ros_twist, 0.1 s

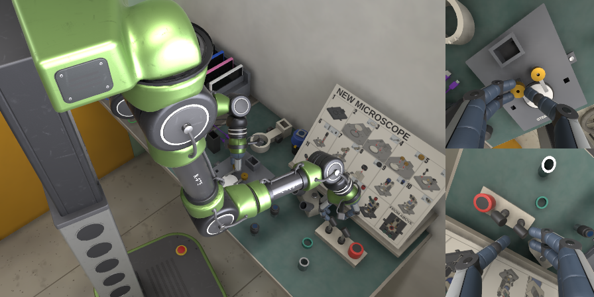R 539 -250 845, 0 0 -100, -79 61 0, 30, tips 0 -24 146, 12 23 147, -12 23 146. L 383 88 784, 0 1 -100, -40 -91 -1, 13, tips 0 15 144, 12 -15 146, -12 -15 146. Base. Camera -59 -692 1991, 28 56 -78, 89 -45 0

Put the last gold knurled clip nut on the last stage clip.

right_twist: {linear: {x: 0.000, y: 0.000, z: 0.000}, angular: {x: 0.00, y: 0.00, z: 0.00}}
right_gripper: {position: 0.030}
right_thumb: {thumb_x: 0.000, thumb_y: 0.000, thumb_z: 0.000}
right_index: {index_x: 0.000, index_y: 0.000, index_z: 0.000}
right_middle: {middle_x: 0.000, middle_y: 0.000, middle_z: 0.000}
left_twist: {linear: {x: 0.003, y: 0.006, z: -0.013}, angular: {x: 0.02, y: -0.06, z: 0.00}}
left_gripper: {position: 0.000}
left_thumb: {thumb_x: 0.000, thumb_y: 0.000, thumb_z: 0.000}
left_index: {index_x: 0.000, index_y: 0.000, index_z: 0.000}
left_middle: {middle_x: 0.000, middle_y: 0.000, middle_z: 0.000}
cmd_vel: {linear: {x: 0.000, y: 0.000}, angular: {z: 0.00}}
